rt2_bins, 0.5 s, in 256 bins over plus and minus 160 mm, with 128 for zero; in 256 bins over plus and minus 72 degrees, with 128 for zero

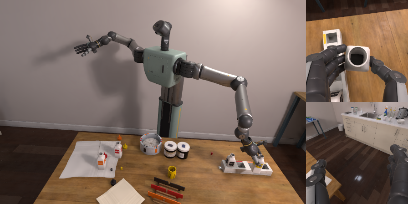R 437 -557 609, 92 -22 -34, -22 -97 3, 126, tips 0 -75 145, 23 74 147, 0 74 147, -23 74 147. L 165 845 183, -27 56 -78, 91 41 -3, 40, tips 0 29 144, 23 -28 146, 0 -28 147, -23 -28 147. Base. Camera 1212 829 1007, -69 -54 -49, -64 77 5

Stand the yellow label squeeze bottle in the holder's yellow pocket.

0 127 128 128 128 128 128 0 128 128 128 128 128 128 128 128 128 128 128 128 26 158 100 128 128 148 204 128 128 128 128 128 128 128 128 128 128 128 128 128 128 128
